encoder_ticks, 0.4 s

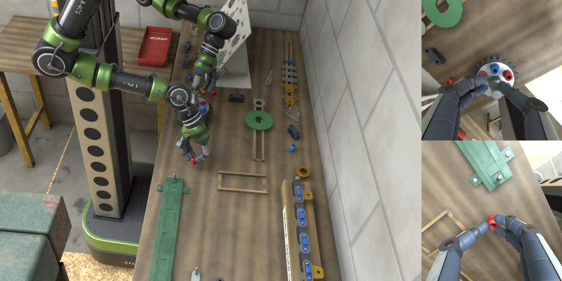R joints -7 -39 115 -30 -45 -131, 262 -237 893, 0 0 -100, -90 44 0, 9, tips 0 -14 145, 12 12 147, -12 12 147. L joints -36 -18 117 40 -94 96, 256 6 972, 1 -1 -100, -56 -83 0, 18, tips 0 18 145, 12 -17 146, -12 -17 147. Torso joints 808. Base. Camera 341 -1113 1894, -2 69 -72, 99 12 8
1963,1608,3356,1704,1531,559,9,0,-14,145,12,12,147,-12,12,147,1640,1839,3377,2506,975,3141,18,0,18,145,12,-17,146,-12,-17,147,808,0,0,2048

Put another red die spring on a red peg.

1510,1594,3452,1652,1356,707,0,0,-6,142,12,5,144,-12,4,145,1755,1722,3465,2444,816,2635,18,0,18,145,12,-16,146,-12,-18,147,808,0,0,2048
